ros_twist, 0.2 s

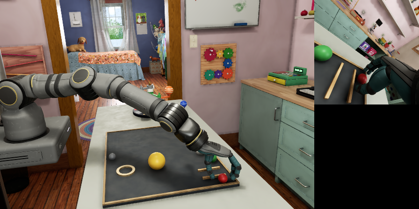R 664 -323 29, 13 -5 -99, 93 -34 14, 41, tips 13 13 105, 18 65 106, 3 67 105. Base. Camera 406 -877 421, 14 95 -29, 99 -16 -5

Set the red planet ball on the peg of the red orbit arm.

twist: {linear: {x: 0.000, y: -0.001, z: -0.002}, angular: {x: 0.00, y: 0.00, z: 0.00}}
gripper: {position: 0.035}
thumb: {thumb_x: 0.000, thumb_y: 0.006, thumb_z: 0.000}
index: {index_x: 0.000, index_y: 0.000, index_z: 0.000}
middle: {middle_x: 0.000, middle_y: -0.012, middle_z: -0.003}
cmd_vel: {linear: {x: 0.000, y: 0.000}, angular: {z: 0.00}}
